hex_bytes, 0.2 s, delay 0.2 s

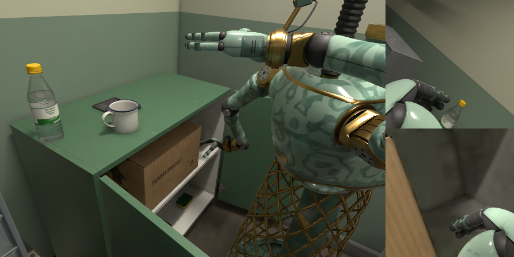R 84 650 950, -83 51 -23, -27 0 96, 81, tips 13 -10 103, 18 89 104, 3 90 105. L 42 78 503, -54 11 84, 84 -1 54, 81, tips 13 10 103, 18 -89 104, 3 -89 105. Camera 749, 3 49 87, 100 -6 0

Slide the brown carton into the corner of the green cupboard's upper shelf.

85981D8B87C1801825000800800800800800800800800800800800800800800800000800800800800800800800800800
